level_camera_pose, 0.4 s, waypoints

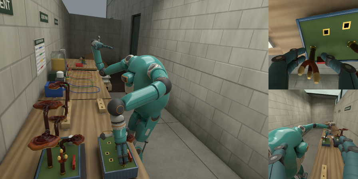R -258 127 1474, 54 7 -84, -84 -2 -55, 126, tips 0 -75 146, 12 74 147, -12 74 147. L 0 513 591, 20 98 -6, -12 9 99, 37, tips 0 28 145, 12 -27 147, -12 -27 147. Base. Camera 616, 3 31 95, 100 -10 0
R436532618554507416416498445126t500500500i500500500m500500500 L500628398520598494488509599037t500500500i500500500m500500500 B500500500

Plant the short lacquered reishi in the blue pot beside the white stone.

L480611396516598491455516588038t500501500
